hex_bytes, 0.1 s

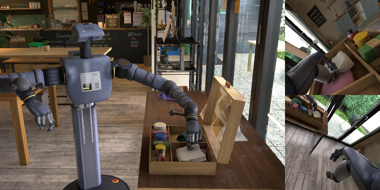R -450 518 1184, 0 100 -1, 88 -1 -47, 38, tips 15 20 124, 23 73 125, 7 74 125, -10 40 66, -22 39 60. L 229 678 1282, -1 95 -31, 5 31 95, 5, tips 16 -32 125, 23 -51 125, 7 -51 125, -10 -43 56, -22 -42 51. Base. Camera 743, 0 30 95, 100 2 0

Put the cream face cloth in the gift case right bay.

8008008008008008009AE800800800800800800800800800800800800800800800802814808800800800FFC7FA85982480F7AF81A8057AD81A80280A81580480D80D800800800
